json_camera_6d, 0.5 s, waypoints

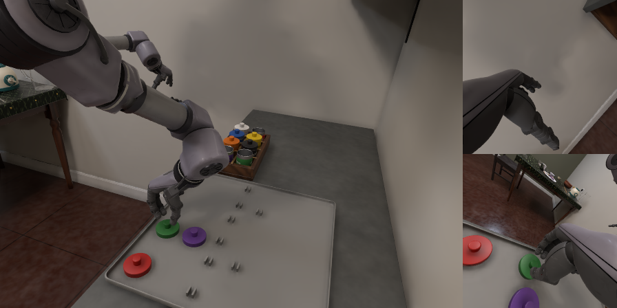R -150 144 681, -5 88 47, -81 -31 49, 26, tips 15 26 124, 22 68 125, 5 67 125, -11 40 66, -27 37 59. L -316 -298 1314, -36 62 70, -51 50 -70, 96, tips 15 12 123, 26 -105 124, 5 -106 125, -16 -106 122, -40 -102 103. Base. Camera 503, 5 -88 -47
{"right": {"position": [-0.150, 0.144, 0.681], "rotation": [-0.582, 0.362, -0.728, -0.812, -0.311, 0.494], "gripper": 0.026, "thumb": [0.015, 0.026, 0.124], "index": [0.022, 0.068, 0.125], "middle": [0.005, 0.067, 0.125], "ring": [-0.011, 0.040, 0.066], "little": [-0.027, 0.037, 0.059]}, "left": {"position": [-0.316, -0.298, 1.314], "rotation": [0.784, 0.607, -0.133, -0.509, 0.503, -0.699], "gripper": 0.096, "thumb": [0.015, 0.012, 0.123], "index": [0.026, -0.105, 0.124], "middle": [0.005, -0.106, 0.125], "ring": [-0.016, -0.106, 0.122], "little": [-0.040, -0.102, 0.103]}, "base": [0.000, 0.000, 0.000]}

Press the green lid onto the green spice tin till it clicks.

{"right": {"position": [-0.151, 0.161, 0.690], "rotation": [-0.581, 0.362, -0.729, -0.812, -0.310, 0.494], "gripper": 0.009, "thumb": [0.015, 0.036, 0.125], "index": [0.022, 0.060, 0.125], "middle": [0.005, 0.058, 0.125], "ring": [-0.012, 0.040, 0.065], "little": [-0.027, 0.037, 0.059]}, "left": {"position": [-0.316, -0.298, 1.314], "rotation": [0.785, 0.605, -0.135, -0.508, 0.503, -0.699], "gripper": 0.096, "thumb": [0.015, 0.012, 0.123], "index": [0.026, -0.105, 0.124], "middle": [0.005, -0.106, 0.125], "ring": [-0.016, -0.106, 0.122], "little": [-0.040, -0.102, 0.103]}, "base": [0.000, 0.000, 0.000]}
